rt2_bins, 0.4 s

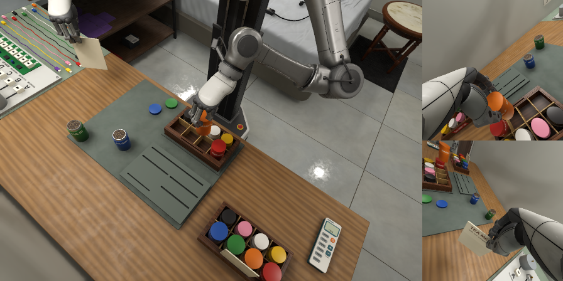R 523 -306 223, 1 0 -100, 77 64 1, 0, tips 18 46 133, 25 60 134, 7 58 132, -11 43 71. L 497 243 216, 1 -1 -100, -100 8 -1, 42, tips 14 -20 134, 26 -79 135, 7 -78 135, -12 -47 60. Base. Camera 858 465 770, -47 -24 -85, -59 80 10

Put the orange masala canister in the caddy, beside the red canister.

0 128 128 128 128 128 128 255 128 128 128 128 128 128 128 128 128 128 128 128 125 134 111 129 128 127 189 128 128 128 128 128 128 128 128 128 128 128 128 128 128 128
